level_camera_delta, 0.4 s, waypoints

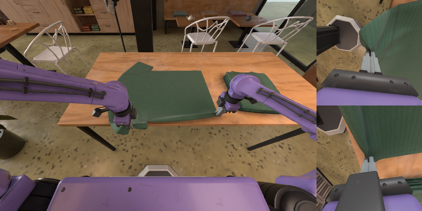R 335 498 307, 0 100 0, 0 0 100, 3. L -134 452 216, 0 100 0, 0 0 100, 3. Base. Head 0 54. Camera 542, 0 81 58, 100 0 0

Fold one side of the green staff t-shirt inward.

R500489512496500500497 L500462534496500500497 B500500500
